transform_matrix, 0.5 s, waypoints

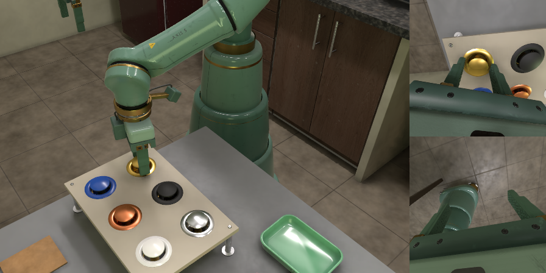R 364 -304 962, 0 0 -100, 0 -100 0, 110. L 467 267 893, 0 1 -100, 27 96 1, 48. Base. Camera 731 846 1481, -46 -61 -64, -81 59 1
right matrix: 1.000 0.000 0.000 0.364 0.000 -1.000 0.001 -0.304 0.000 -0.001 -1.000 0.962; gripper: 0.110
left matrix: -0.964 0.267 -0.001 0.467 0.267 0.964 0.010 0.267 0.003 0.009 -1.000 0.893; gripper: 0.048
base: 0.000 0.000 0.000

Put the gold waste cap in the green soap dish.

left matrix: -0.976 0.216 -0.002 0.467 0.216 0.976 0.009 0.268 0.004 0.009 -1.000 0.893; gripper: 0.038
